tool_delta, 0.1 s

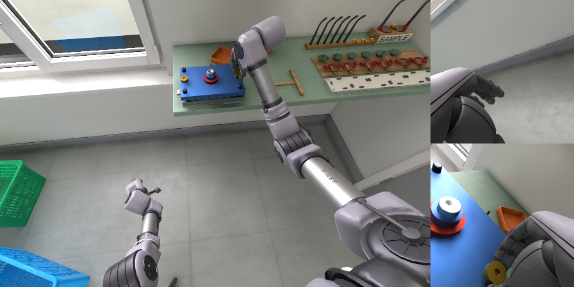R 89 486 588, 0 100 0, -38 0 93, 29, tips 15 22 124, 22 67 125, 5 66 125, -11 40 66, -27 38 60. L -345 906 242, 0 100 0, 62 0 -78, 96, tips 15 12 123, 26 -105 124, 5 -106 125, -16 -106 122, -40 -102 103. Base. Camera 1384, 0 87 49, 100 0 0

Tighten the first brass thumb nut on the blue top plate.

R500500500500500500497t500499500i500497500m500495500r500500500l500500500 L500500500t500500500m500500500 B500500500
